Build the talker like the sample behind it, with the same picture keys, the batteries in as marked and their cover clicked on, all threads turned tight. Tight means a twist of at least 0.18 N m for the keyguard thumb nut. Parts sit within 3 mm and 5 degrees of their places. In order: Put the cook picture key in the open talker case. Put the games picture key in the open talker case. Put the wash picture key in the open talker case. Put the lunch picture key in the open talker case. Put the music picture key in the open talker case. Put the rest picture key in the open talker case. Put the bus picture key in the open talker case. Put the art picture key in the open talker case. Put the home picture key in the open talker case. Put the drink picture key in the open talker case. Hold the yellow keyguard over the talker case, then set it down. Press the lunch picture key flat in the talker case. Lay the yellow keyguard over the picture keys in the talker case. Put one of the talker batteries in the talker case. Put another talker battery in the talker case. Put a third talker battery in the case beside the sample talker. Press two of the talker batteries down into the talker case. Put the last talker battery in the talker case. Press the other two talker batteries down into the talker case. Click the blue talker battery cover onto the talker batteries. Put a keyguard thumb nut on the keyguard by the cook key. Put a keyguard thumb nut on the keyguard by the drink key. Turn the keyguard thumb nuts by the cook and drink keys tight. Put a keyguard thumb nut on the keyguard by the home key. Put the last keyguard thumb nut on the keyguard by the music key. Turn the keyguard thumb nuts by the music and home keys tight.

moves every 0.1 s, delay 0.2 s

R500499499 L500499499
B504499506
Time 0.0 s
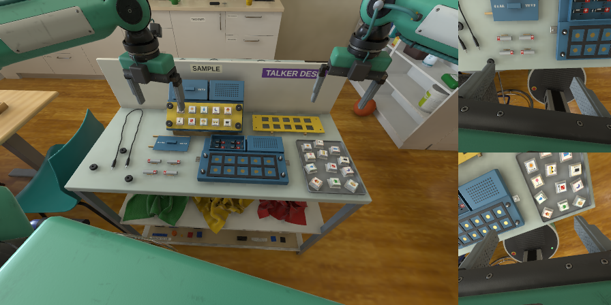C550 R570575354500600501596500473110e627533282 L450576354500600500596500473110e367535316

B514496521
B526493538
R501502502 B535491551
B538490555
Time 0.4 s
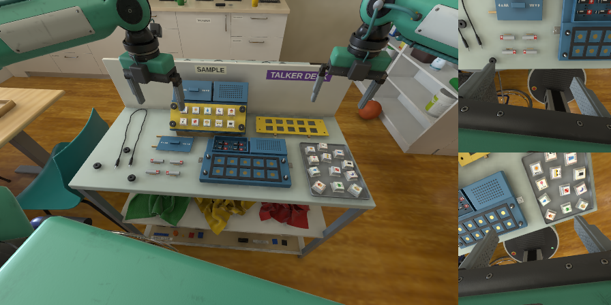C550 R570574355500600501596500473110e627533283 L450576355500600500596500473110e367535318

B534491550
B524493537
B511497518
hold
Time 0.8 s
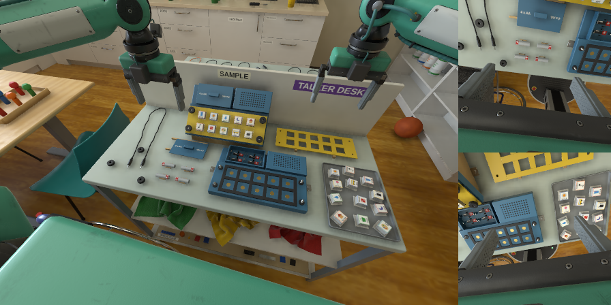C550 R569575353500600500596500473110e627533280 L450577353500600499596500473110e366535314

hold
L501499499
hold
hold
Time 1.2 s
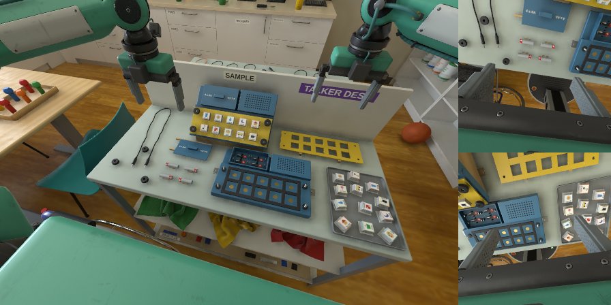C550 R570574354500600501596500473110e628533282 L450576354500600500596500473110e367535316

hold
hold
R509509491500501500460
R518520484500502500460
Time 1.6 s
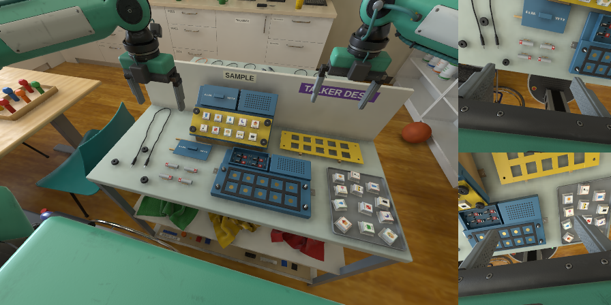C550 R569575354500600500596500473110e627533281 L450576354500600500596500473110e367535316

R526530479500503500460
R530533475500503500460
R531536473500503500500
R530535473500503501500
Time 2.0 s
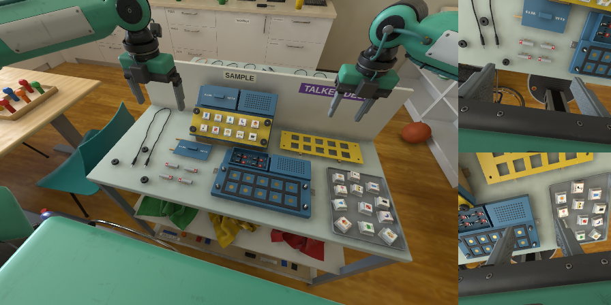C550 R579586346501600500595499470037e636540273 L450576354500600500596500473110e367535316

R530535474500504501500
R530535475500504500500e519516470
R531536474500503500500e517514469
R530536474500503500500
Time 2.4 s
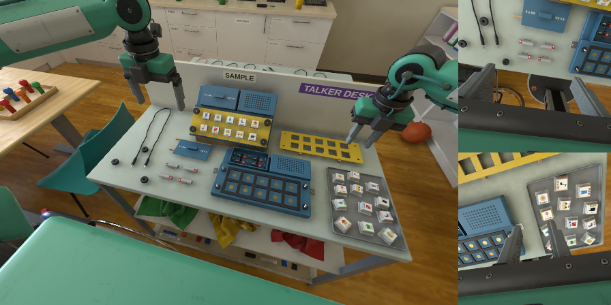C550 R592602336500600501594500465036e646548259 L450576354500600500596500473110e367535316

R530535474500503500500
R530535474499504500500
R531535474499504500500
R529533475500503500500
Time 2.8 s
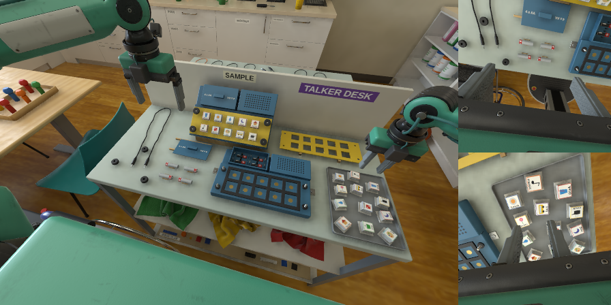C550 R605617325500600500592500460036e652554245 L450576354500600500596500473110e367535316

R527528477500503500500
R524521480
R517513485500502500500
R510507490
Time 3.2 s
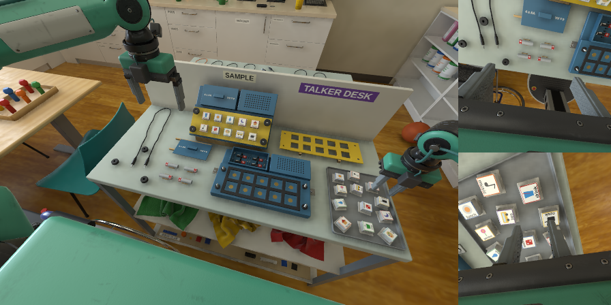C550 R617630315500600500590500456036e655559232 L450576354500600500596500473110e367535316

R505502495
hold
hold
hold
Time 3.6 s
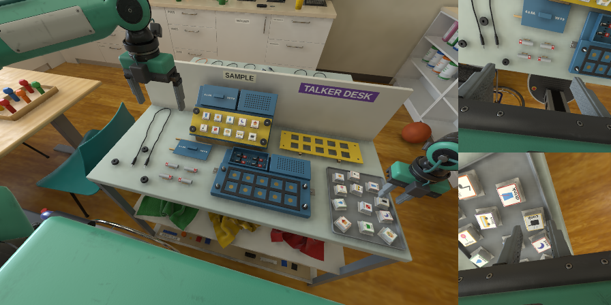C550 R620632313500600500590500455036e656559229 L450576354500600500596500473110e367535316

hold
hold
R499498499
hold
R499498499
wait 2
R499507499501498500500
R499514500501496500500e499500506
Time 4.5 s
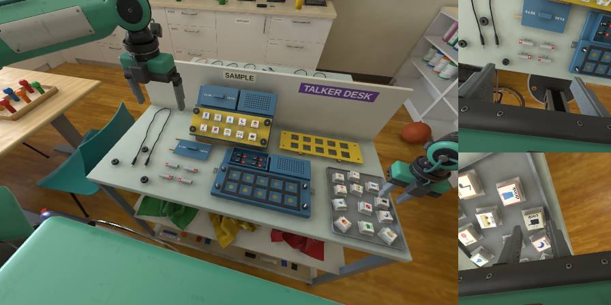C550 R619632313500600500590500455036e656559229 L450576354500600500596500473110e367535316

R500517499e499500506
R500514500e499503505
R499509499
R499503499500500500484
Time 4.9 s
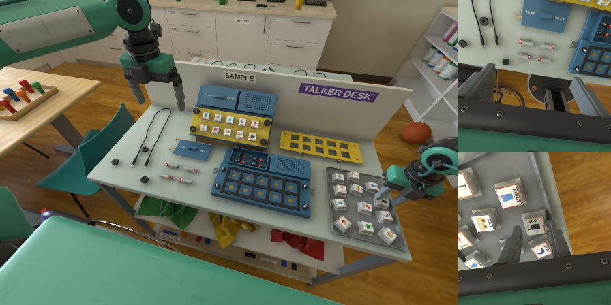C550 R619638313500600500591500459036e656560230 L450576354500600500596500473110e367535316

hold
hold
hold
R500496500
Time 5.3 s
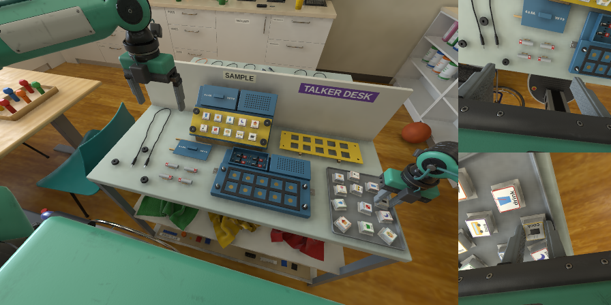C550 R619639313500600500591500459027e656560230 L450576354500600500596500473110e367535316

R499484500
R497472499500502499500
R491471499500509500500
R483476499500518500500
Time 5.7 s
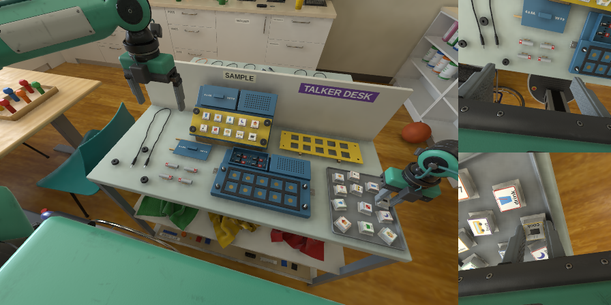C550 R619635313500600501591500458027e656559229 L450576354500600500596500473110e367535316

R476486499500528500500
R470494499499535500500
R468498499499538500500e497500520
R467499499500538500500e495499521
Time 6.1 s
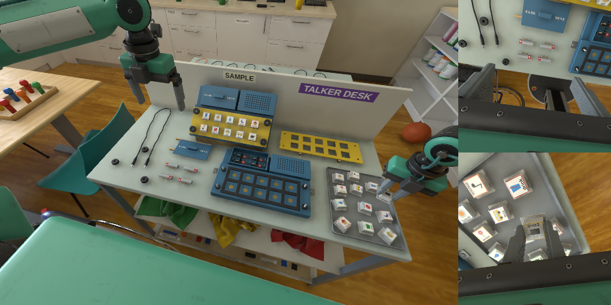C550 R611627313500600501574500432027e655558233 L450576354500600500596500473110e367535316

R467500499500538500500e495499522
R466500499500538500500
R466500499500539500500
R467499500500539500500
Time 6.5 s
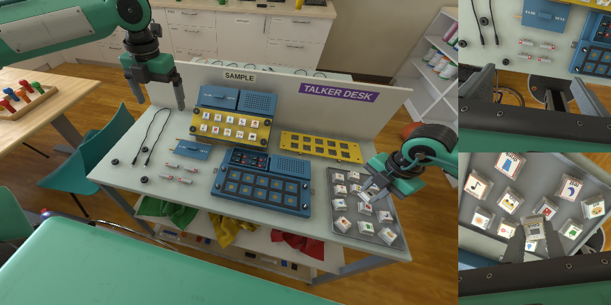C550 R597627313500600500526500404027e653558242 L450576354500600500596500473110e367535316

R467499500500539500500
R467500499500538500500e490502526
R467500499500538500500e489499527
R467499499500539500500
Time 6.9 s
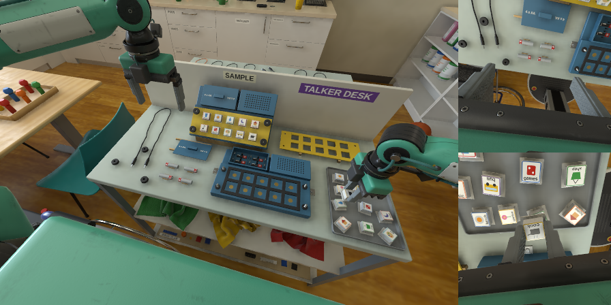C550 R583627313500600500470500405027e650559252 L450576354500600500596500473110e367535316

R467499499500539500500
R467499499500539500500 L500499499
R467500499500539500500
R467500499500539500500
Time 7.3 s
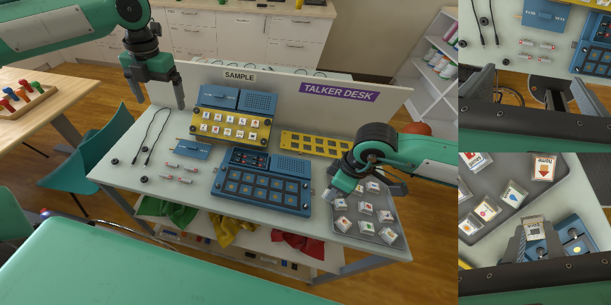C550 R569627314500600500424500435027e645559263 L450576354500600500596500473110e367535316

R467500499500538500500
R468500499500537500500e480502527
R472499499500534500500e482502523
R476499499500529500500
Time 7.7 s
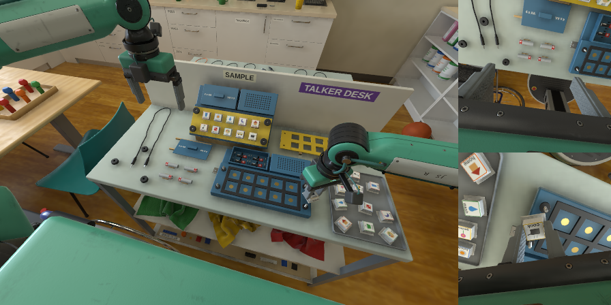C550 R555627314500600500401500486027e637562275 L450576354500600500596500473110e367535316

R484500499500520500500
R490500499500512500500
R496499499500506500500
R499499499
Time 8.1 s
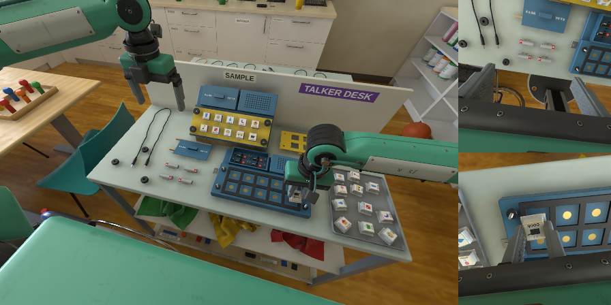C550 R546628314500600500403500523027e632564281 L450577354500600500596500473110e367535316

hold
hold
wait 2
R502500499
hold
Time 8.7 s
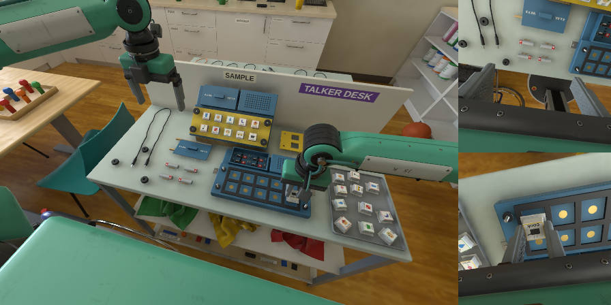C550 R545628314500600500403500526027e632564281 L450577354500600500596500473110e367535316

hold
hold
R499507499500502500500
R499514499500503500500
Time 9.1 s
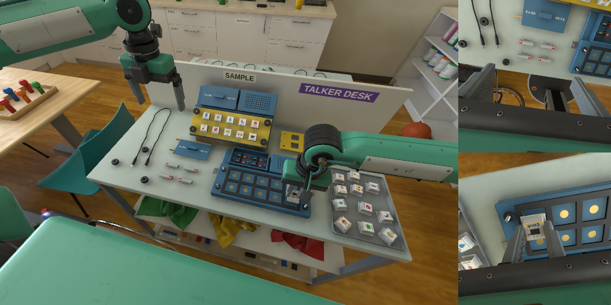C550 R545628314500600500403500526027e632564281 L450577354500600500596500473110e367535316

R500515499
R500512499
hold
R500502499
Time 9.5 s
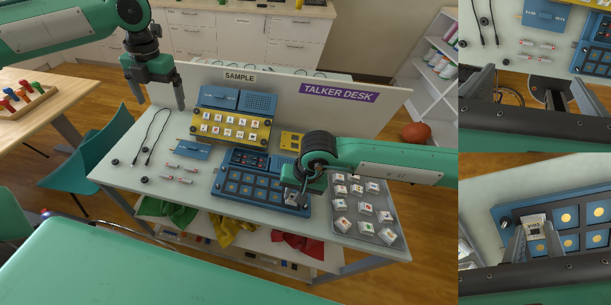C550 R545634314500600500404500528027e631567281 L450577354500600500596500473110e367535316

hold
hold
R501500499500500500510
R501500499500500500509
hold
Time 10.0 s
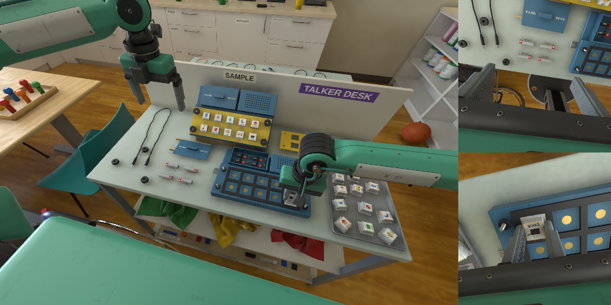C550 R545634314500600500404500528037e631568281 L450577354500600500596500473110e367535316

hold
R502492498
R506480498
R519477498500501500500
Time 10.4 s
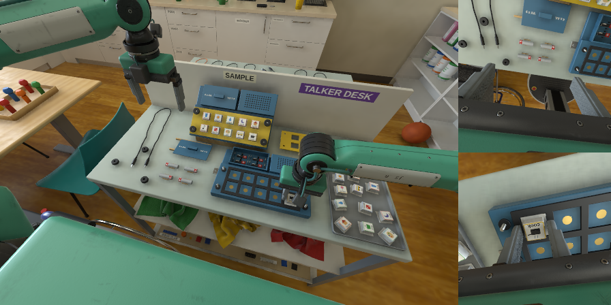C550 R545633314500600500404500528036e632567281 L450577354500600500596500473110e367535316

R537487496500503500500
R550497495500503501500e531493458
R555501494500503501500
R555501494500503500500
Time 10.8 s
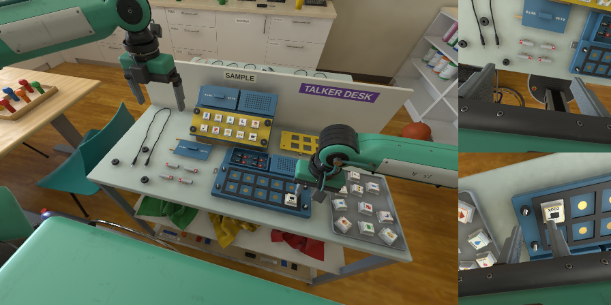C550 R559627313500600500405500531036e641563269 L450577354500600500596500473110e367535316

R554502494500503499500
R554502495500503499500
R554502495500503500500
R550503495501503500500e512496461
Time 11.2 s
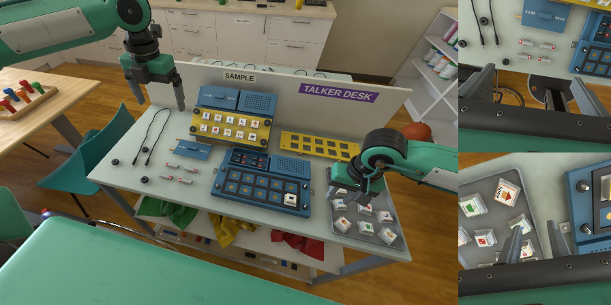C550 R582629310500600500406500535036e651562249 L450577354500600500596500473110e367535316

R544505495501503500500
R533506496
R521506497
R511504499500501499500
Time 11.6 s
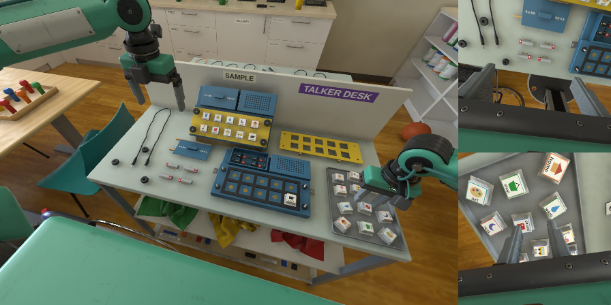C550 R601631309499600501408499539036e655561234 L450577354500600500596500473110e367535316

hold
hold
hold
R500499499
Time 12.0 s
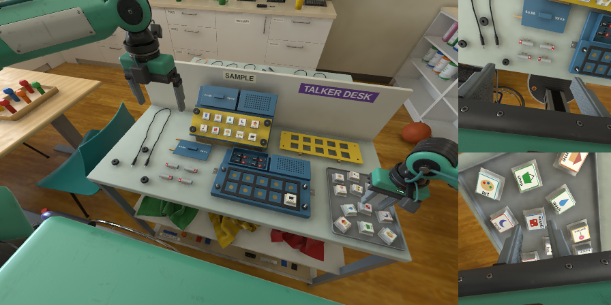C550 R604632308500600501408500540036e656562232 L450577354500600500596500473110e367535316

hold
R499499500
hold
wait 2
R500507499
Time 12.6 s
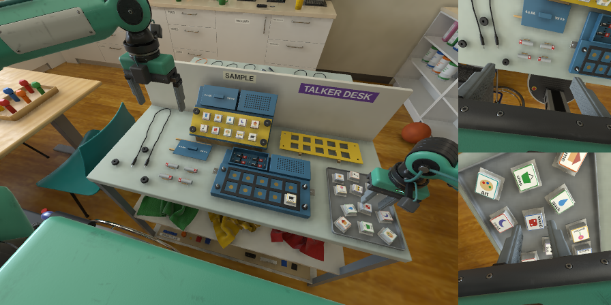C550 R604632309500600501408500540036e656562232 L450577354500600500596500473110e367535316

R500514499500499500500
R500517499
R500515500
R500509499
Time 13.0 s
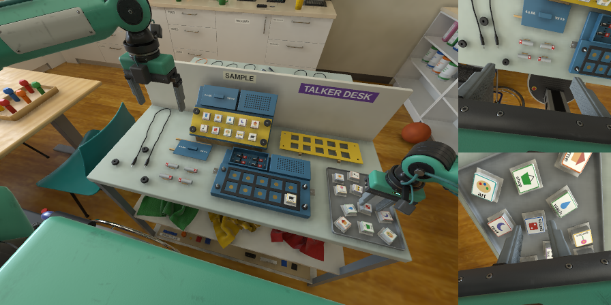C550 R604637309500600500408500539036e655563233 L450577354500600500596500473110e367535316

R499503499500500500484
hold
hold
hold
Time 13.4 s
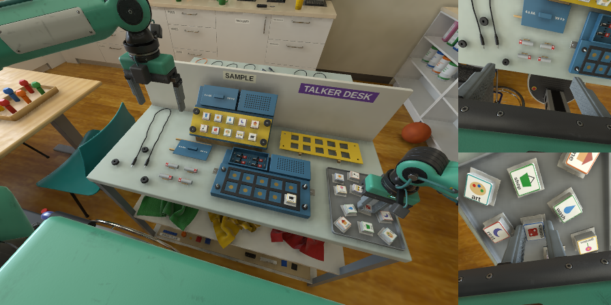C550 R604640308500600500408500539027e655564233 L450577354500600500596500473110e367535316

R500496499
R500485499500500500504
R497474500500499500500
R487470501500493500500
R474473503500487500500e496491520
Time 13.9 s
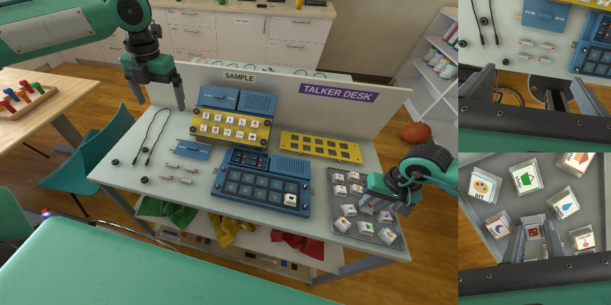C550 R603634309500600500408500538027e655563233 L450577354500600500596500473110e367535316

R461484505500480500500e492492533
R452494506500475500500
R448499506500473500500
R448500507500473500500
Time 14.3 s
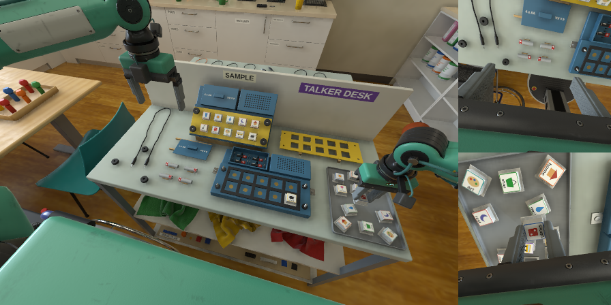C550 R588626311500600500401500512027e653559244 L450576354500600500596500473110e367535316

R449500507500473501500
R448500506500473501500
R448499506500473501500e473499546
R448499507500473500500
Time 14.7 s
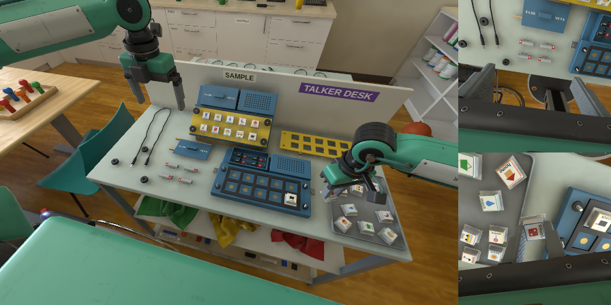C550 R566627314500600500404500472027e644561264 L450576354500600500596500473110e367535316

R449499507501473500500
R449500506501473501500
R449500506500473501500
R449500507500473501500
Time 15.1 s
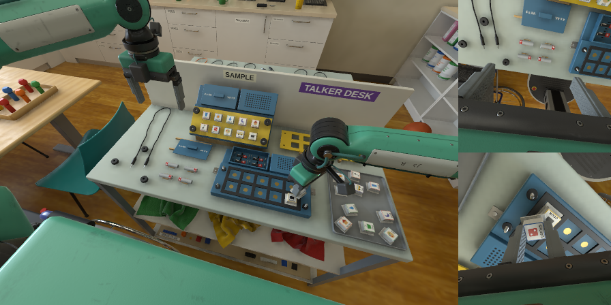C550 R544626318500600500423501436027e630561283 L450576354500600500596500473110e367535316

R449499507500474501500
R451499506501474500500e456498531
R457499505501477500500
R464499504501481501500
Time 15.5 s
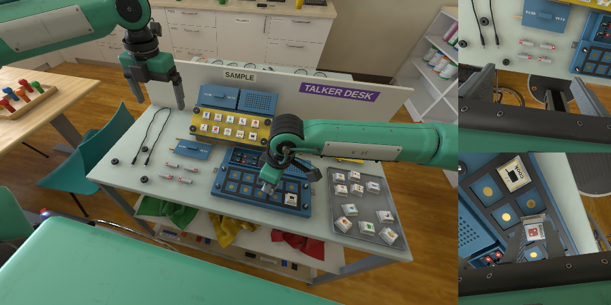C550 R522627321500600500453500412027e612562298 L450576354500600500596500473110e367535316

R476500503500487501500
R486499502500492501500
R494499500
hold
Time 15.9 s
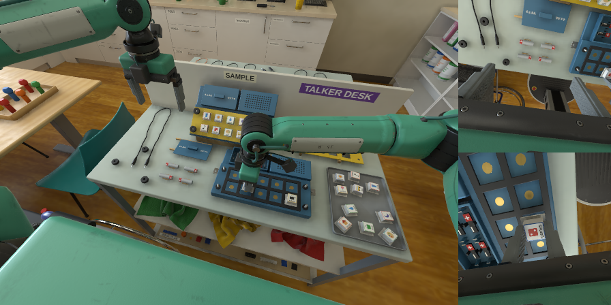C550 R511627323500600500473500404027e602562304 L451577354500600500596500473110e367535316

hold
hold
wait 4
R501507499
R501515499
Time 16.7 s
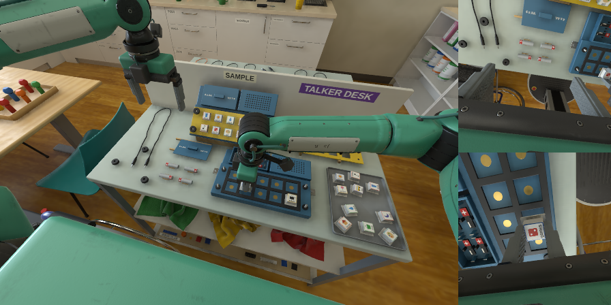C550 R510627323500600500473500404027e601562304 L451577354500600500596500473110e367535316

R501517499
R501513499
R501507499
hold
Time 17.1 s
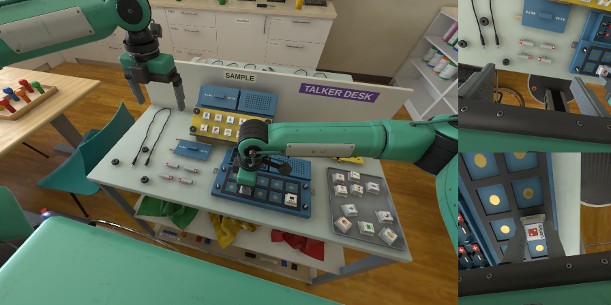C550 R511633323500600500473500404027e601566304 L451577354500600500596500473110e367535316

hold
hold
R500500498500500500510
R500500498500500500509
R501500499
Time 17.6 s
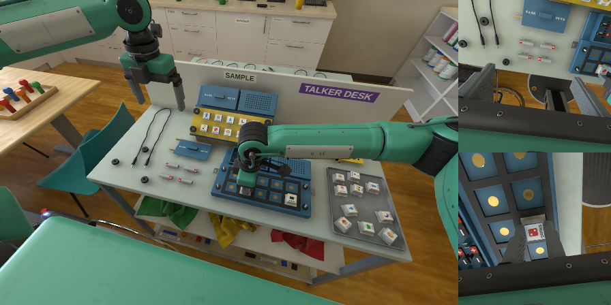C550 R511634323500600500473500404028e601566304 L451577354500600500596500473110e367535316

hold
R502492499
R504481498
R516477497501499500500
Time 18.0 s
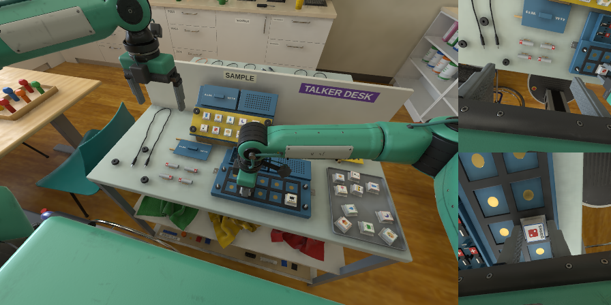C550 R511634323500600500473500404036e601566304 L451577354500600500596500473110e367535316

R533485494500496500500
R546495492500495500500
R551499492500495500500
R551501492500495500500
